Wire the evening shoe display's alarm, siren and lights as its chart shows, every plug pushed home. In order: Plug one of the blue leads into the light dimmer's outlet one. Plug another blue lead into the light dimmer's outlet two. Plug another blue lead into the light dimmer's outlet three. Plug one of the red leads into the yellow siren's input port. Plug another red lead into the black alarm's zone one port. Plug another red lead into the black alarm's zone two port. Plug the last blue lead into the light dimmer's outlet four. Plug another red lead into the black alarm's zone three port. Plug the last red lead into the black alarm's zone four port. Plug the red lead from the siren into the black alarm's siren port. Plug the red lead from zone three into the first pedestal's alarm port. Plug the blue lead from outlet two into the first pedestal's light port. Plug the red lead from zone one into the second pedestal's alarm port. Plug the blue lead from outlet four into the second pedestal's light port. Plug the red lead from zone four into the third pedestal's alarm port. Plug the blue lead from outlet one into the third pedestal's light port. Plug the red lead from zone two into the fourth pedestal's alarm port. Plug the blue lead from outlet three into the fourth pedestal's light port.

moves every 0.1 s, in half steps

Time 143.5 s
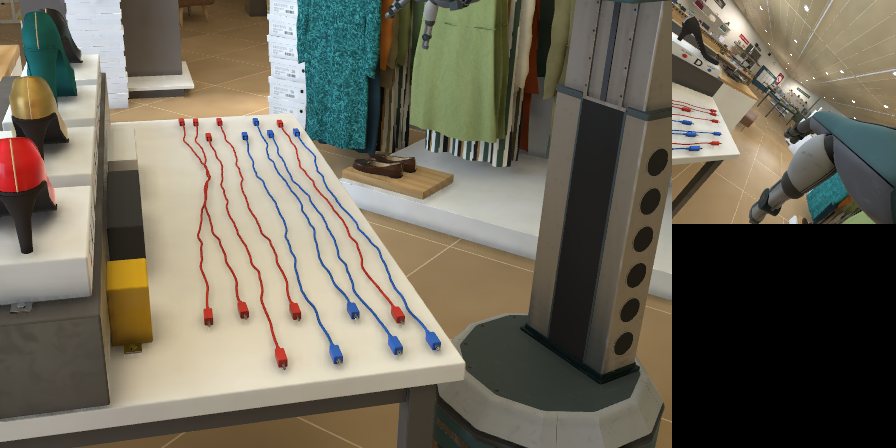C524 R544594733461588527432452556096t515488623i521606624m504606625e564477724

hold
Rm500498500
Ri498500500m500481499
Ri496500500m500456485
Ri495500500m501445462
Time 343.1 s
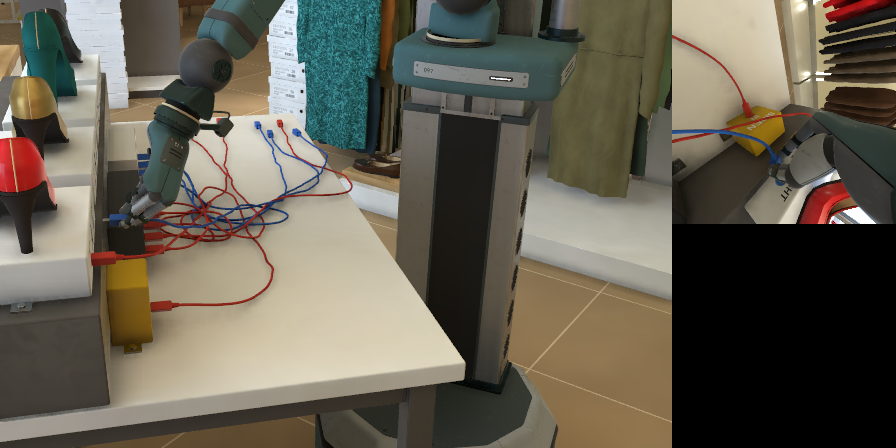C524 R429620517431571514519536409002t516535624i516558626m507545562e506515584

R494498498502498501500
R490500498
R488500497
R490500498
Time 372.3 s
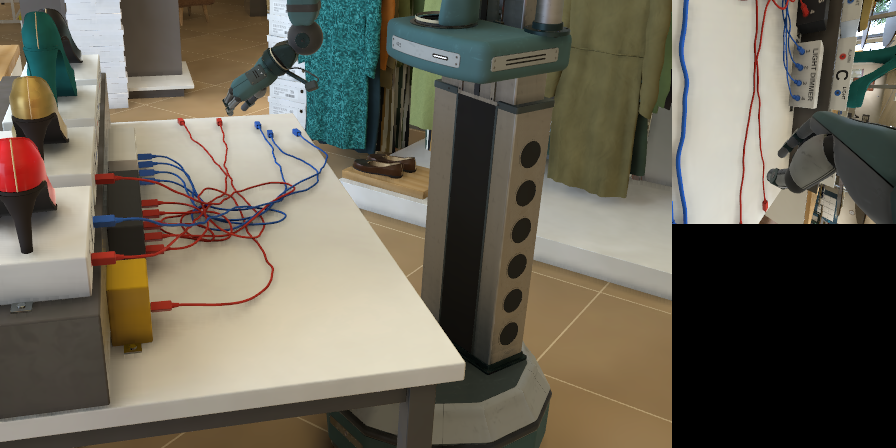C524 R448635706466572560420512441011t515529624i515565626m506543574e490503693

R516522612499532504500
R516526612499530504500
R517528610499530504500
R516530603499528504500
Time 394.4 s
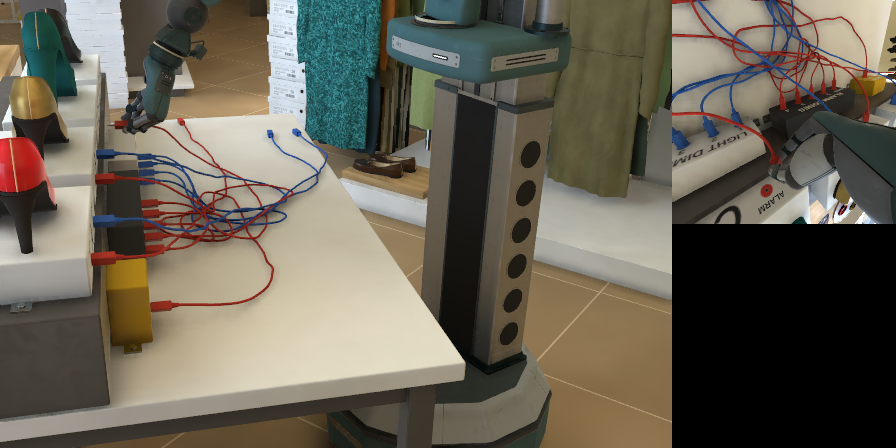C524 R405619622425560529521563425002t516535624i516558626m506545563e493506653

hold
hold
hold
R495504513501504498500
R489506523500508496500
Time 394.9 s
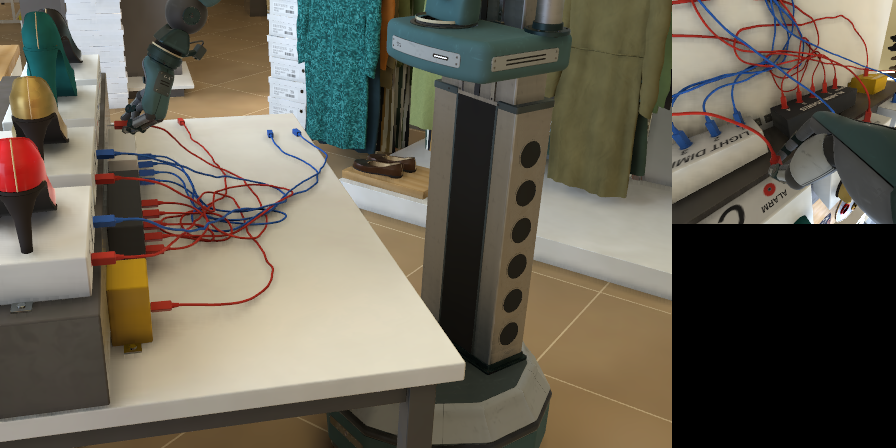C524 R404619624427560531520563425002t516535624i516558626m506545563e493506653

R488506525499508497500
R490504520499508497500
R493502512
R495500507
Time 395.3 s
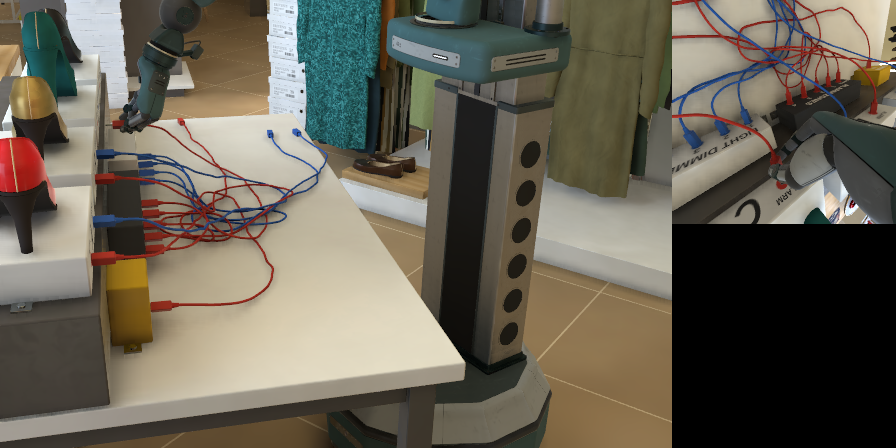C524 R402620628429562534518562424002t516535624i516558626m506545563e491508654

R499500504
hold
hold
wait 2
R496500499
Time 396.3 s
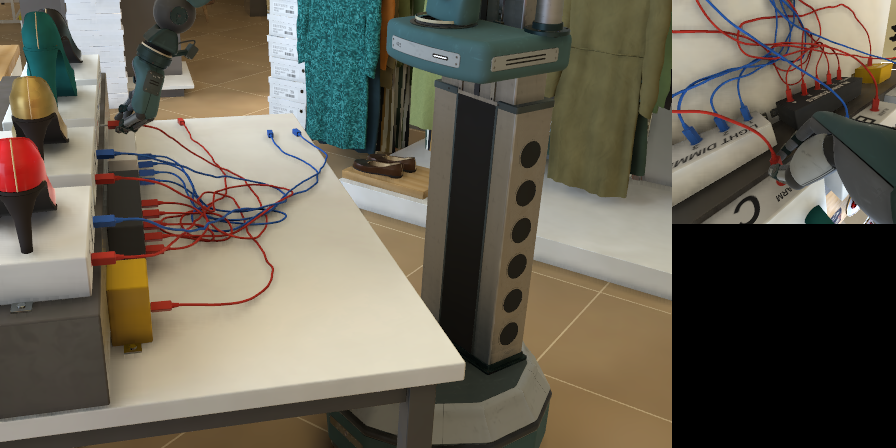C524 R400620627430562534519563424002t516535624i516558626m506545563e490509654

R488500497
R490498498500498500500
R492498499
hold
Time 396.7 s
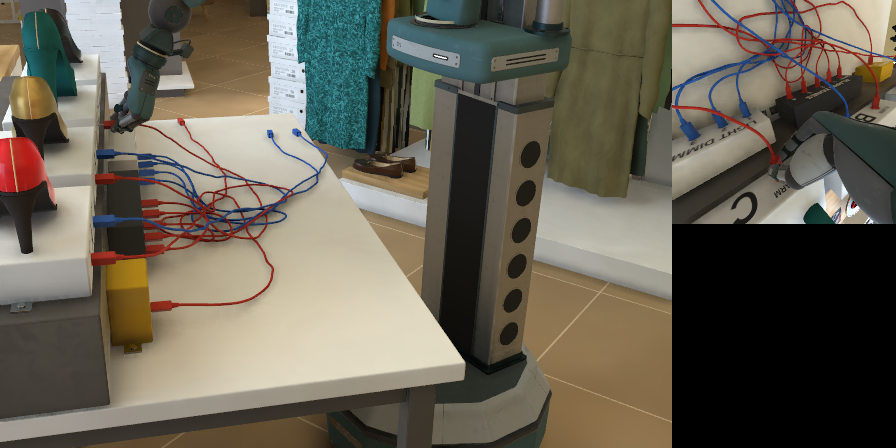C524 R398620627429562534519563425002t516535624i516558626m506545563e490510654

R496500500500500500500t500508498i501491497
Rt500510497i502489496
Rt500512496i502488495
R498500499t501514495i503487495
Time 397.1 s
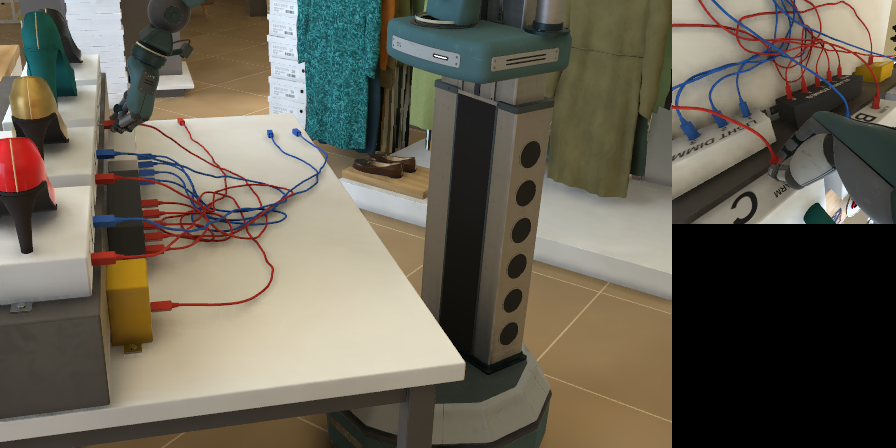C524 R398620627430562534519563425002t516535624i516557625m506545563e489511654

R496500499t501519493i503482493
R492500499503498499500t503527488i505474487m500500501
R486500499503496497500i505473487
R481498499505494498500
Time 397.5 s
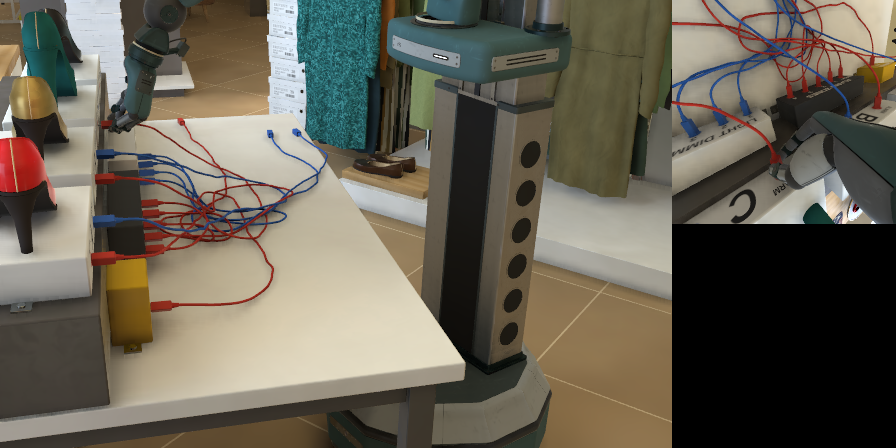C524 R397620627430563534522564426000t516536623i516557625m506545563e489512654

R481498499505494498500
R481496499505494498500
R479498498
R479498498502498501500
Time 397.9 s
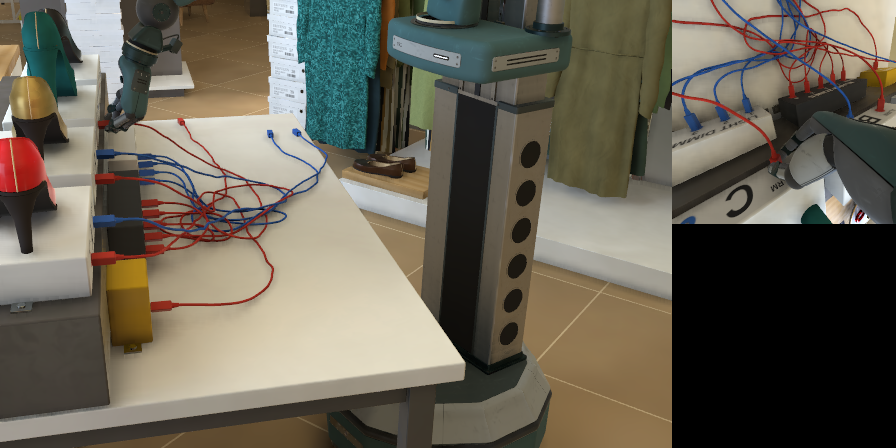C524 R395620626430563533526566429000t518536623i516558625m506545563e488514654

R482498502
R484496502502498501500
Rt499525489i505472486m500500499
R486498499496504505500
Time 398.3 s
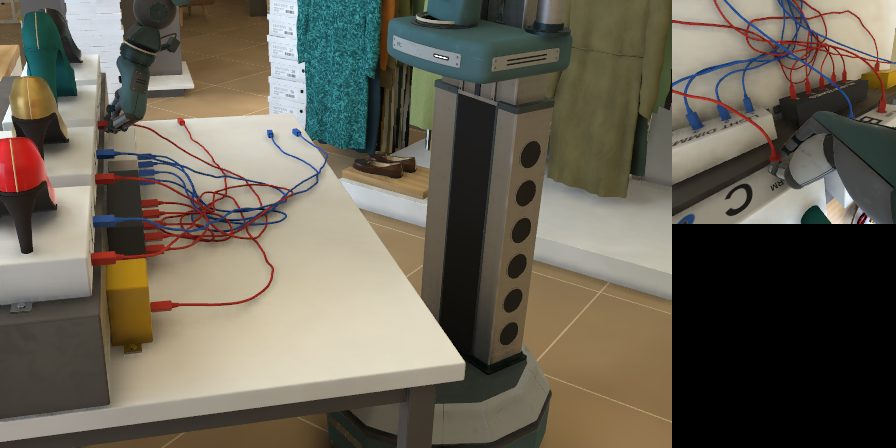C524 R395620626430564533527566430000t518537623i517558625m506545563e487515654

R488498497493508508500t501525489
R494500500493506506500
R499502502496504505500
R504502501496504505500
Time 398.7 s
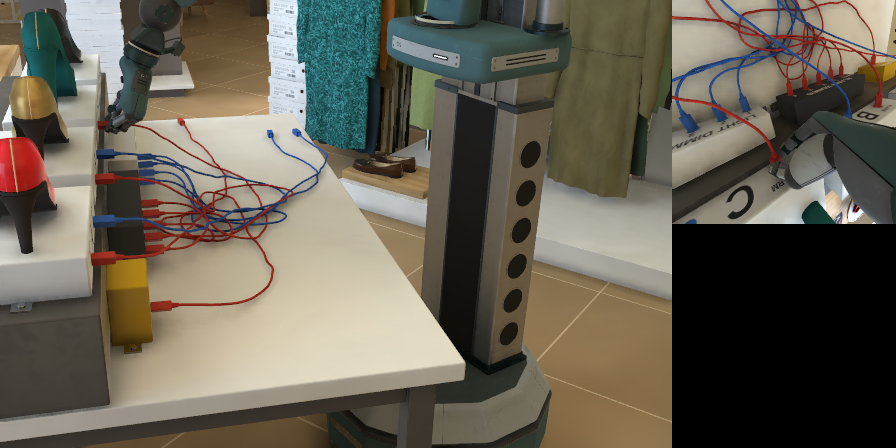C524 R395620626429562534521564426000t517537623i517558625m506545562e488513654

R506502500494506504500
R504502500i504472487
Rt503525489i504474487
Rt504527488i504472486
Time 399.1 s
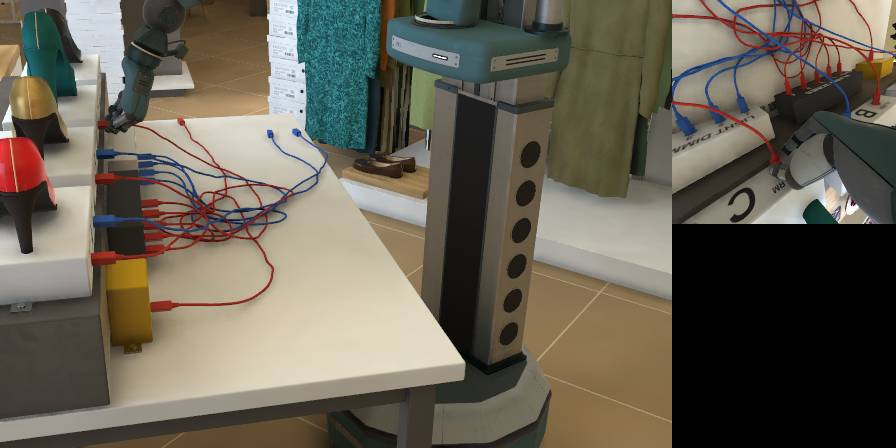C524 R396620626429562534518563424000t516536623i516557625m506545562e489512654

hold
hold
R504500501503498499500
R504500501503496497500
R497498501506494496500
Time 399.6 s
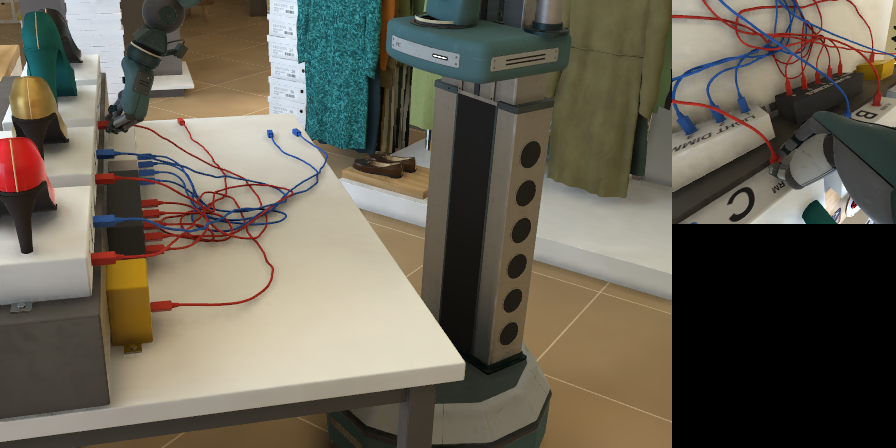C524 R396620626429562534520563425000t516536623i517558625m506545562e489512654

R494498500506494496500
R487498499503496497500t504526488i504473487
R483498500503498499500t504525489i504474488
R483498500t503527488i504473486
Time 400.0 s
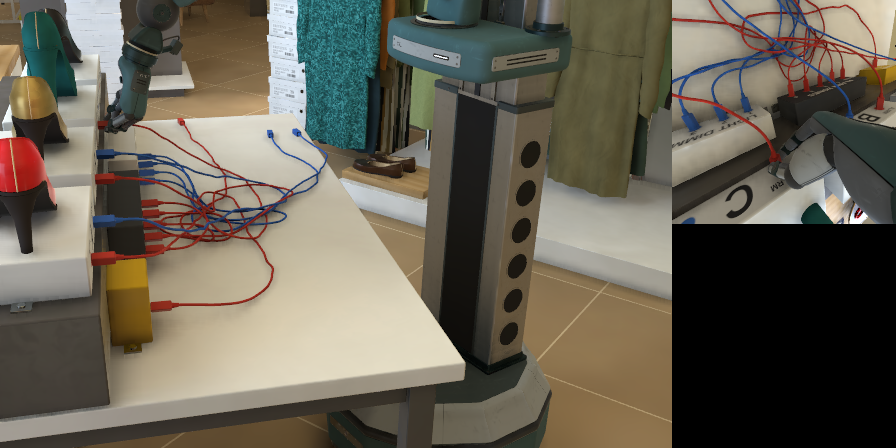C524 R395620626430563533525565428000t518537623i516558625m506545562e488514654

R483498500502498501500t503526488
R482498502
R482498502t502526488
R483500500497504503500
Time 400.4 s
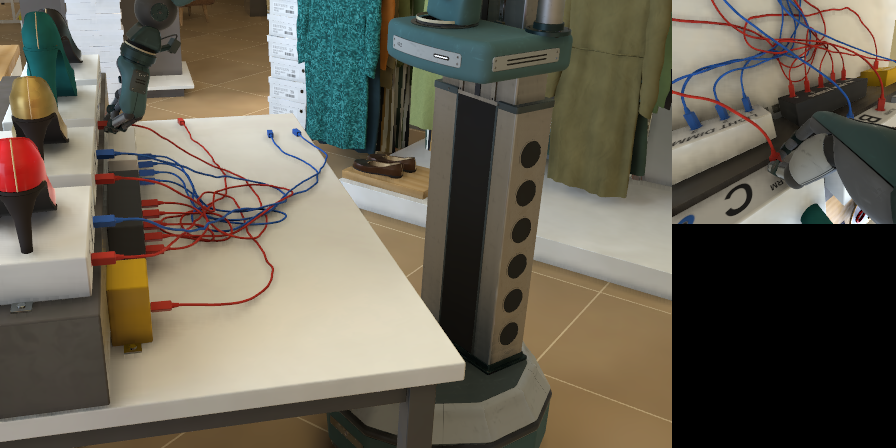C524 R395620626430563533526566429000t519537623i517558625m506545562e487515654

R486500497493506506500t499525489i504471486
R496500500495506507500
R501502503496504505500
R504502501496504505500
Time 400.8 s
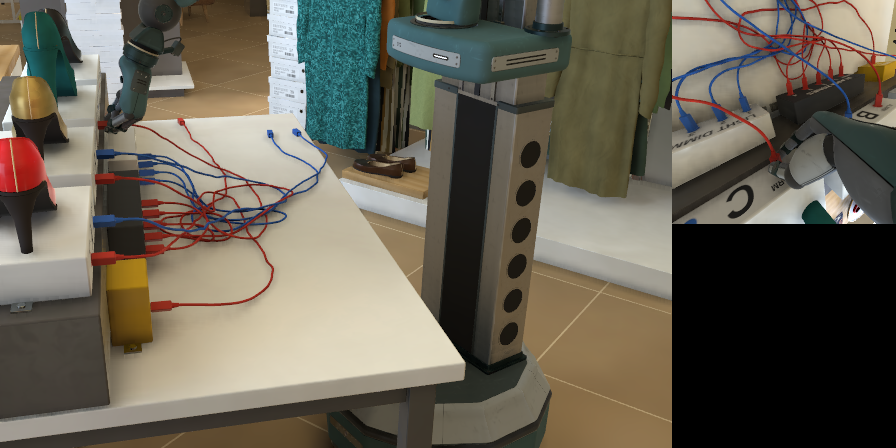C524 R395620626430562534521564426000t518537623i517558625m506545562e488513654

R504502500496504505500
R504502500t503525489i504472486
Rt503520493i503479491
Rt503522491i503477489
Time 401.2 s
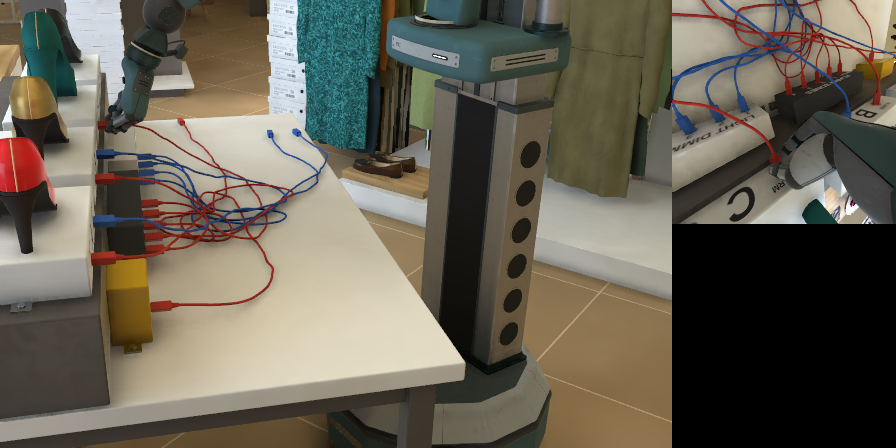C524 R396620626429562534519563425000t516536624i516558625m506545562e489512654

Rt504524490i505476489
Rt504523490
R501500498t502514495i502485495
R499500497t500502499i500497499
Rt500498500i500502500
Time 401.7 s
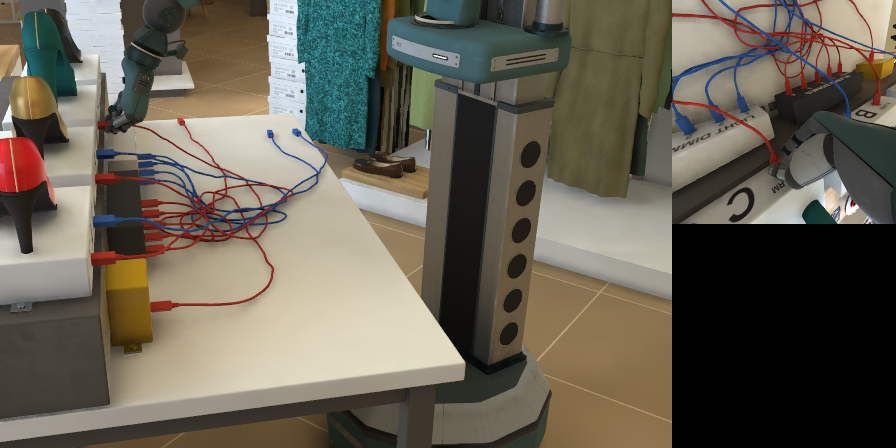C524 R396620626429562534519563425002t516535624i516558626m506545562e488512654

R497500501t500497500i500504500
R503494499t500496500i500506500m500500502
R518482492500498500500t499495500i499505500
R535468494t499497501m500499507
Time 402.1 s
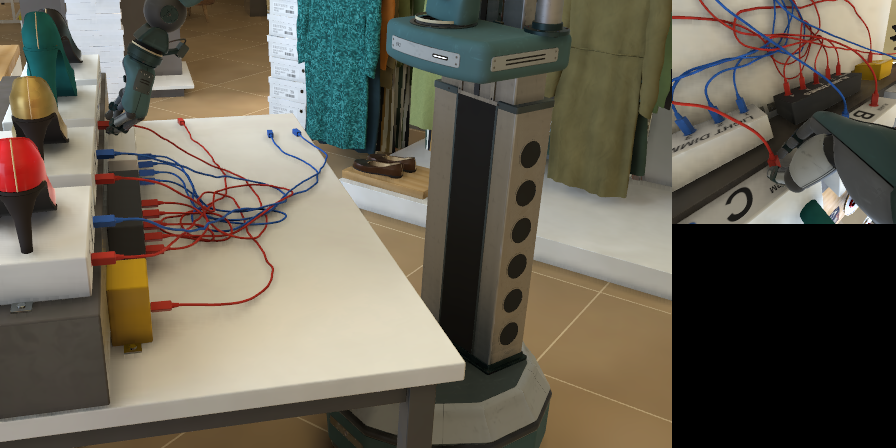C524 R397619625429562533519563425009t516530624i516564625m506545564e490510654

R546454508497504501500m500499508
R552454531494510500500
R557470563491520501500m500501503
R556490587488528502500m500500502
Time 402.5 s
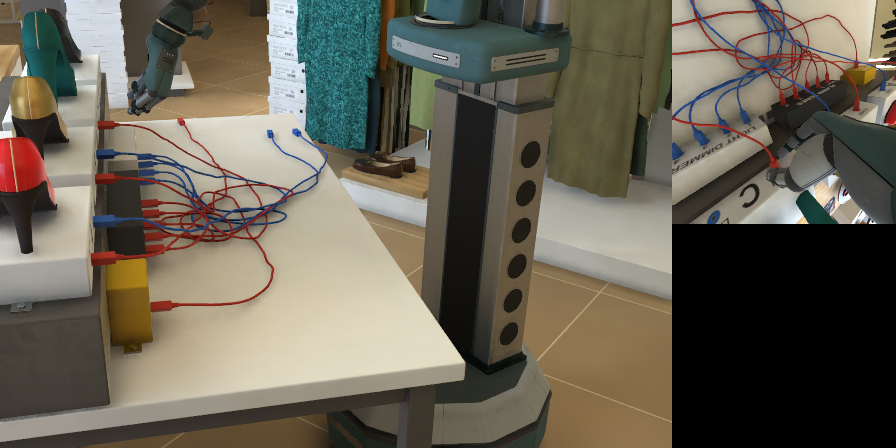C524 R408610632431562536513560421011t515529625i515565625m507544571e498498658

R555504595488532504500m500500502
R551512593486534503500
R548518590486534503500m500500502
R545524587486534503500
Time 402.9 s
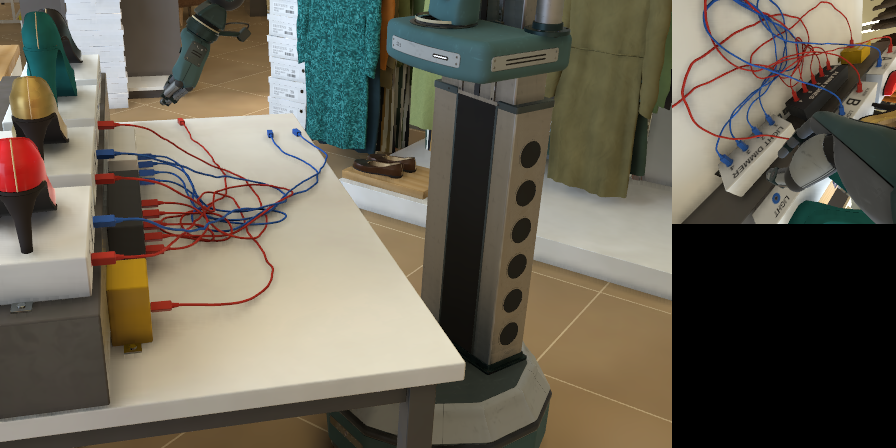C524 R420612652439565545491551414011t515529625i515565625m507544573e503491666

R544528586485534505500
R542530583485534505500
R540532578485534505500
R539532576485534505500
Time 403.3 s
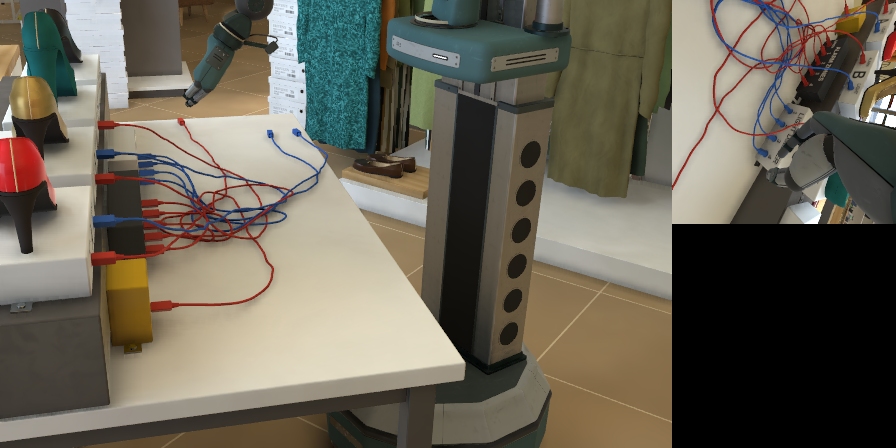C524 R430619669449568552467540415011t515529625i515565625m507544574e502490673

R539530576486534508500
R539530576486534508500
R539530576486534508500
R538530573486534508500
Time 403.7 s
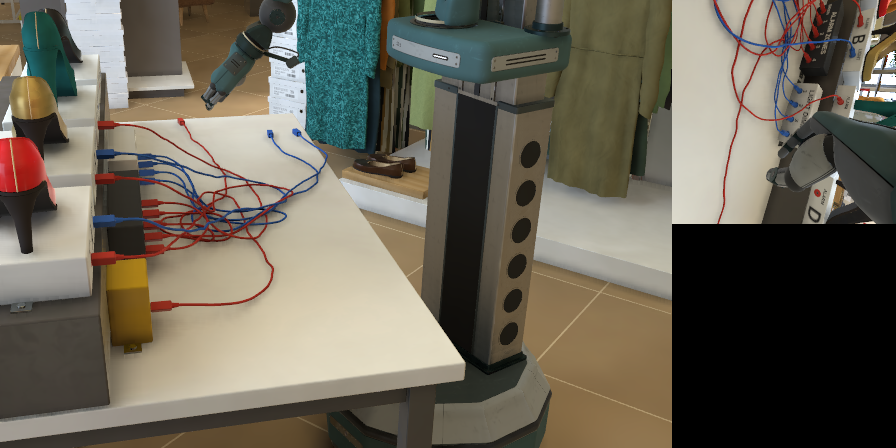C524 R439626685459572556444528422011t515529625i515565625m507544574e499492680

R538530573486534508500
R538530573488534508500
R538530573488534508500
R540530574488534508500
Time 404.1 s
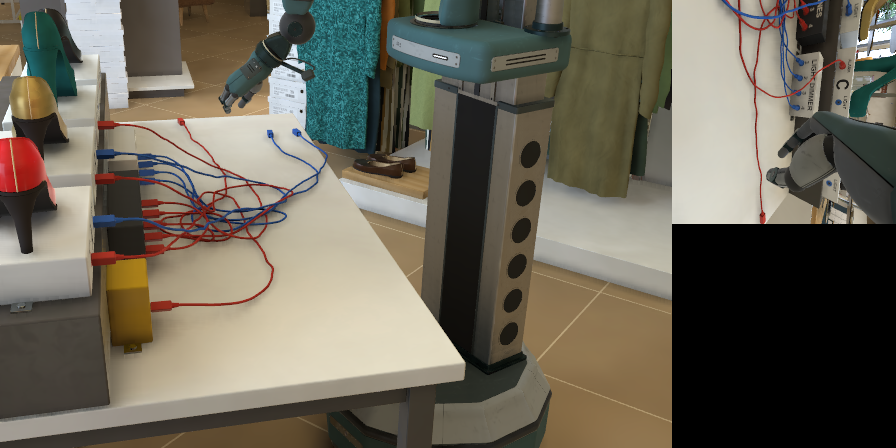C524 R448632700470576557424517437011t515529625i515565625m507544574e494497689

R539530576490534509500
R541532576490534509500
R541536576490534509500
R541538572492532510500
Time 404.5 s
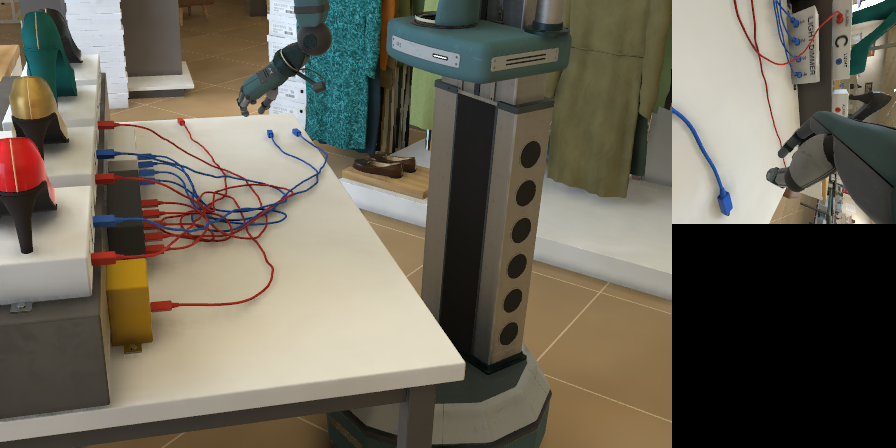C524 R457640716479579557409507458011t515529625i515565625m507544574e490505701

R534536561493528508500
R527530547495522507500
R519524533499514504500
R513518522499508502500
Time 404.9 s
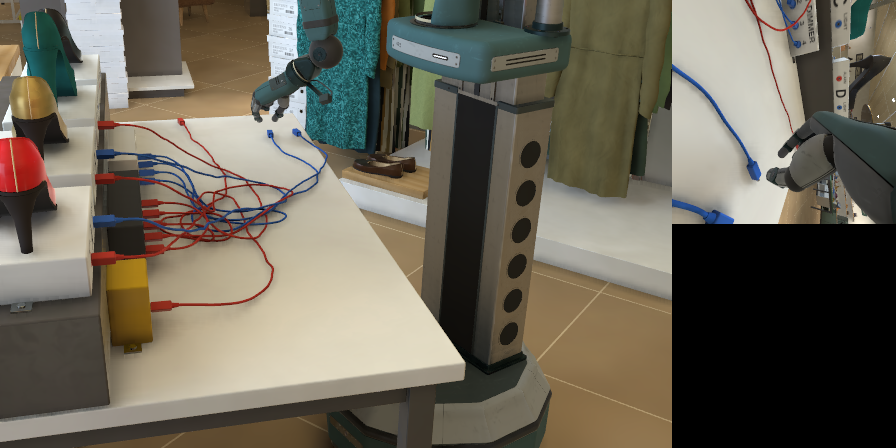C524 R463647726485581557404501473011t515529625i515565625m507544574e488514711

R508512514499506502500
R503506508
hold
R502500501
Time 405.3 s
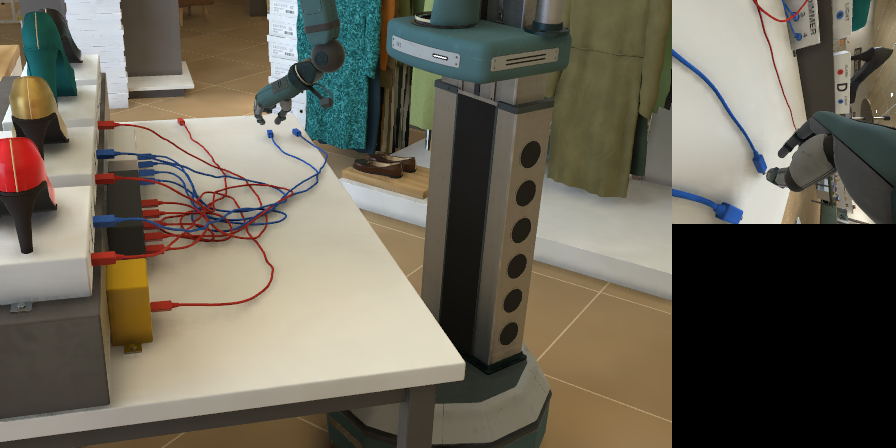C524 R464648728486581557403500476011t515529625i515565625m507544574e488516713

hold
hold
R497518501494504498500
R497534501491506496500
R499532502493506497500
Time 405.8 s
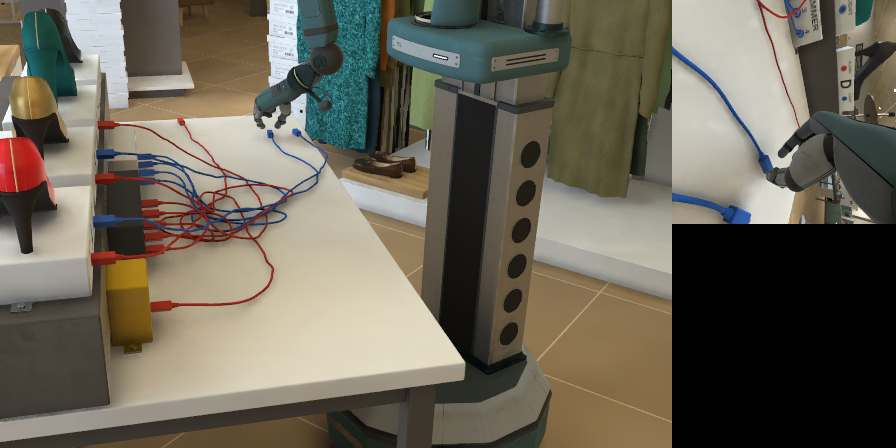C524 R464652728488583554402500479011t515529625i515565625m507544574e487519713

R500524500
R501516498
R500510500
hold
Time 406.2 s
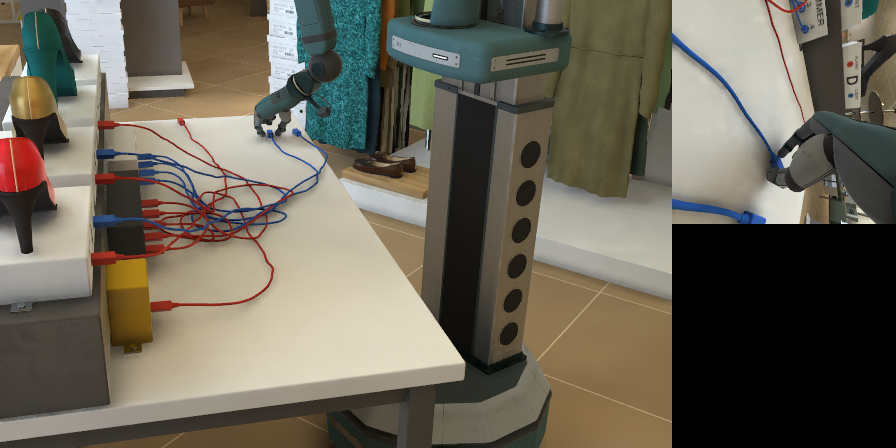C524 R464656728489584553402500480011t515529625i515565625m507544574e485522714

hold
Rt501506500i501495500
hold
Rt501506500i501494500
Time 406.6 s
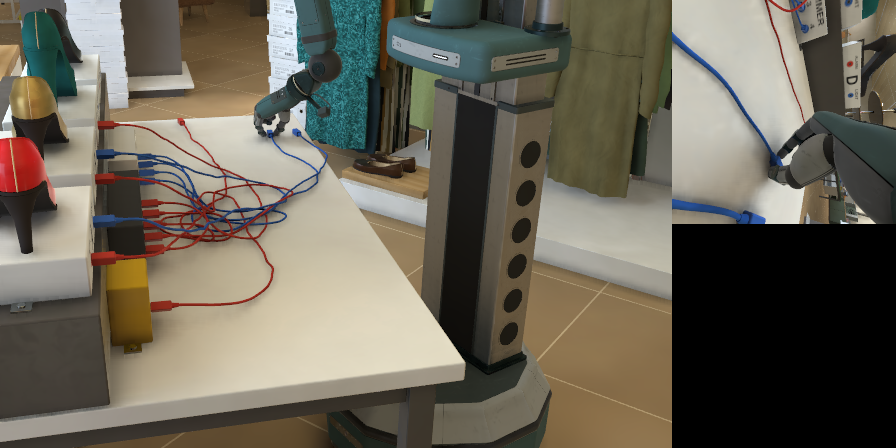C524 R464656728489584554402500480005t515533625i515563626m507544574e485522714

Rt500506500i501493500
R501504498t500506500i501493500
Rt500502499i500496499
Rt501508497i502491497m500500499
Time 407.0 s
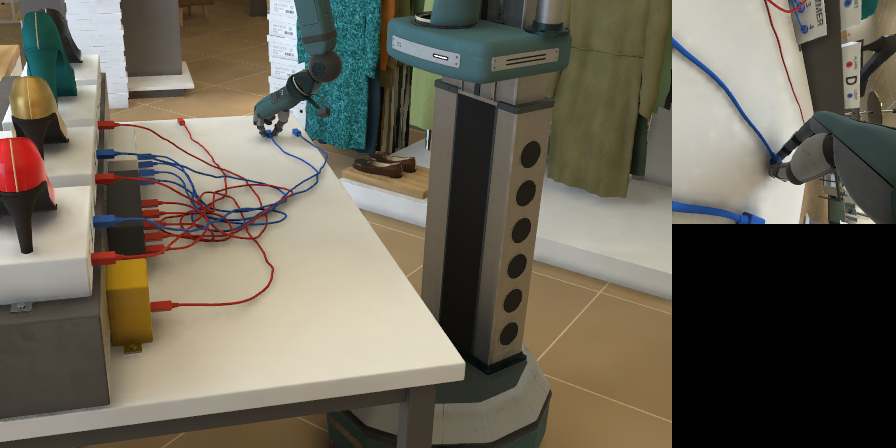C524 R464656728489584554402500480002t515535625i515561627m507544574e485522714

Rt502514495i503484494m500500497
R502500501t502518493i503480492
R503484499m500500497
R499462497t502515495i503483494m500500497
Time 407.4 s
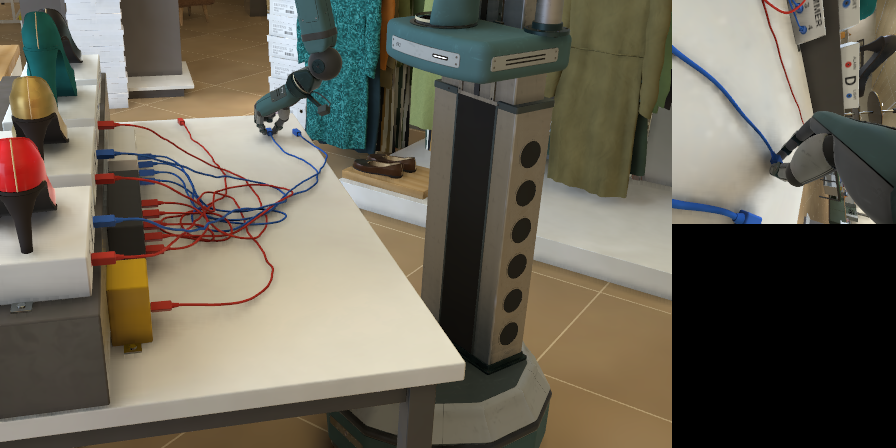C524 R464653728489584553402500480000t515537624i516559626m507544571e486521714

R492442488503492497500t501510497i502489496m500500497
R485434477507482492500t501508498i502490497m500500497
R478436463511474489500m500500497
R470442456511470489500m500500497
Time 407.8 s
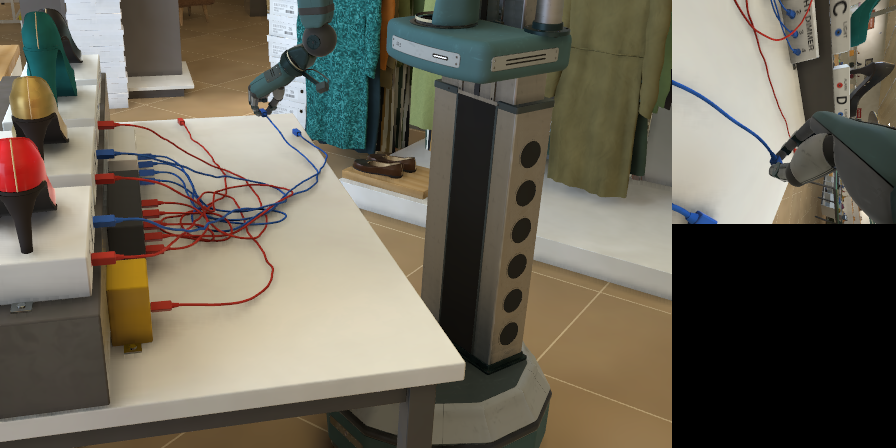C524 R460640722486581557406508466001t515536625i516559626m507544567e492506707

R467450453511470489500i501491497m500500497
R466456450511470489500t501510497m500500497
R466462450511468489500m500500497
R466466450513468490500t501511497i501490497m500501498
